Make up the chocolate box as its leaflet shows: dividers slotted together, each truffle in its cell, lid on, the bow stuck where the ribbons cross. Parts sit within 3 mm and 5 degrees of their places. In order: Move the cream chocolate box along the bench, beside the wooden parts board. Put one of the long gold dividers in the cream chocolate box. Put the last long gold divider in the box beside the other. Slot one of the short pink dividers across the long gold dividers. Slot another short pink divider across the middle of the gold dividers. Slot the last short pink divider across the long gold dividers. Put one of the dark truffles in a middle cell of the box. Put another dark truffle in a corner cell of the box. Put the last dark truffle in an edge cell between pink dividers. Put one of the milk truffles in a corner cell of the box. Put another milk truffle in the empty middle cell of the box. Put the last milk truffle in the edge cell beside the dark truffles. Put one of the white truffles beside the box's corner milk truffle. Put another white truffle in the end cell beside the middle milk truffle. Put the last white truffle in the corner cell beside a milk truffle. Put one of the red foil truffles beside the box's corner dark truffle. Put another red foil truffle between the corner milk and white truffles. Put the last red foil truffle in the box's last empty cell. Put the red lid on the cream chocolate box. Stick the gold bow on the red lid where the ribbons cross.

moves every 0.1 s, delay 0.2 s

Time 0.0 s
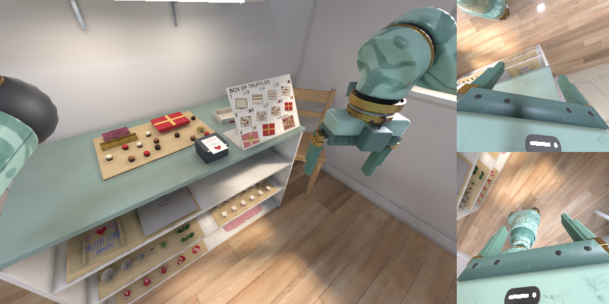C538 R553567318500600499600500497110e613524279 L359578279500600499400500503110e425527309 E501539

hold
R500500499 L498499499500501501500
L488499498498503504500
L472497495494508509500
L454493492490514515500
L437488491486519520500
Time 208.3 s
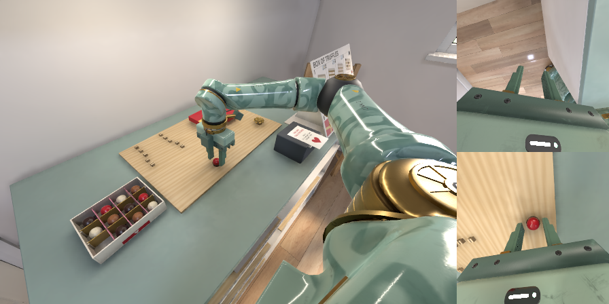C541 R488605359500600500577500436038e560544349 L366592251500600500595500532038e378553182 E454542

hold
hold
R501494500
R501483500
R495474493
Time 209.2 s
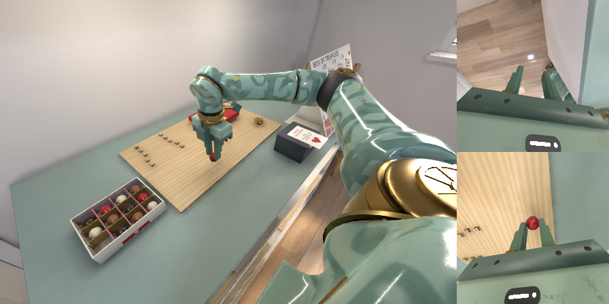C541 R484594354500600500576500435025e554539350 L366592251500600500595500532038e378553182 E454542

R457498453
R457499453
R457499452
R458500453
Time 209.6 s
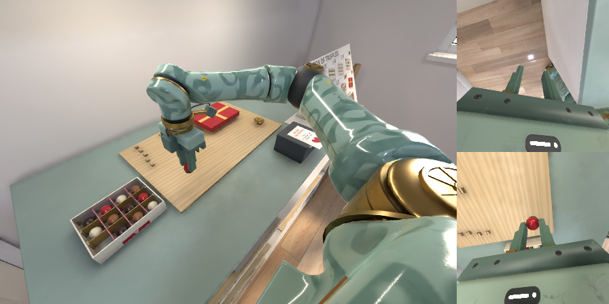C541 R465591335501600501576500435025e532539351 L366592251500600500595500532038e378553182 E454542

R458500454
R457500453
R458501453499500501500e448506474
R461504457e454508472
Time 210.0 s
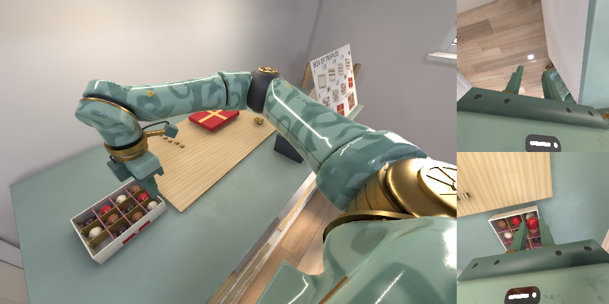C541 R445591314501600501576500436025e507539344 L366592251500600500595500532038e379553182 E454542

R467508464e463508473
R476511475e475509480
R487513486
R495511495
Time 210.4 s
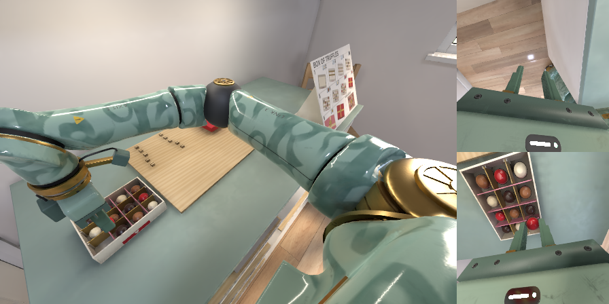C541 R429594297501600500576500436025e491543333 L366592252500600500595500532038e379553182 E454542

hold
hold
hold
hold
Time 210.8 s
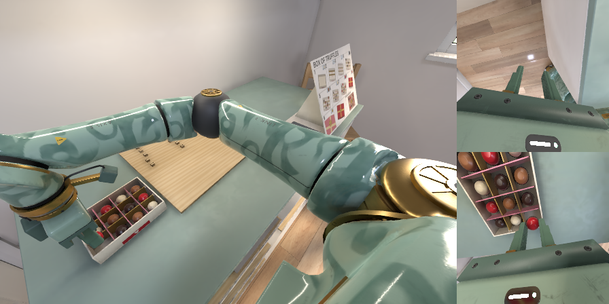C541 R427597295500600500576500436025e489545332 L366591251500600500595500532038e378553182 E454542

hold
R500504500
R500508500
R500509500
R500508500
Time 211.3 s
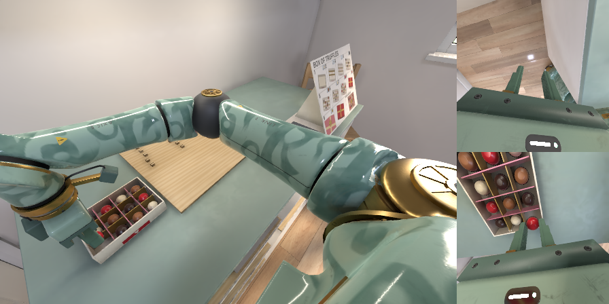C541 R427598295500600500576500436025e489546332 L366592251500600500595500532038e379553182 E454542

R501505500
R501503500
hold
hold
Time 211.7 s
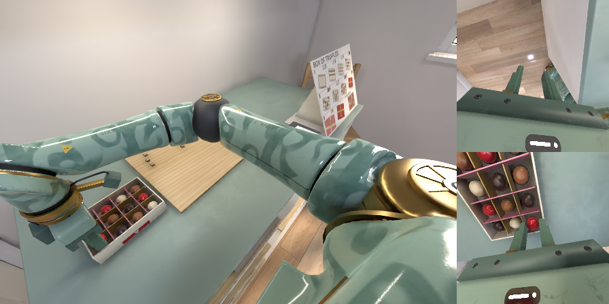C541 R427602295500600500576500436025e490547332 L366592251500600500595500532038e379553182 E454542

hold
R500499499500500499513
hold
hold
hold
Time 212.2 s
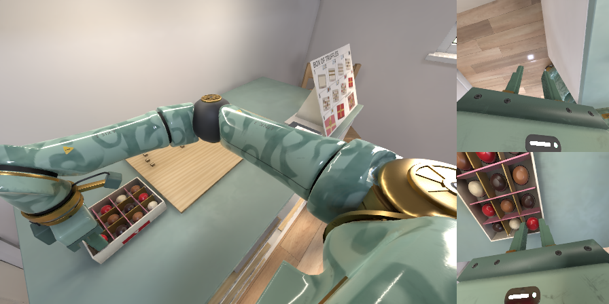C541 R427602295501600500576499436038e489547331 L366592251500600500595500532038e379553182 E454542

R501496500
R501489500500501500500
R500484504500507500500
R499483511499516499500
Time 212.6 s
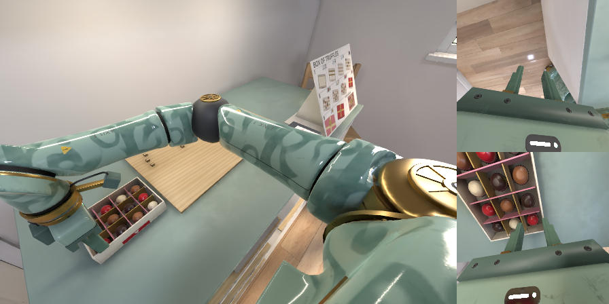C541 R427601295501600500576499435038e489546331 L366592251500600500595500532038e379553182 E454542

R497484518497523498500
R496484522496527498500
R495484525496529498500
R495485526496529498500
